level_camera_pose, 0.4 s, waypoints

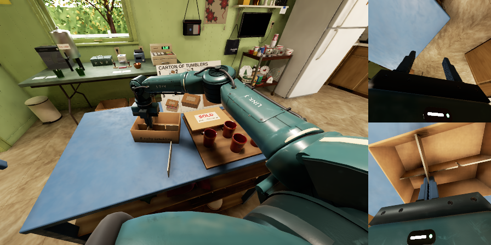R -170 405 457, 0 100 0, 100 0 -4, 2. L -480 275 137, -12 96 24, -75 7 -66, 68. Base. Head -27 40. Camera 472, 0 65 76, 100 0 0
R457601364500600500600500496002 L380569284488596524425507434068 B500500500 E500500

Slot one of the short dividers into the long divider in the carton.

R457606364500600500600500496000
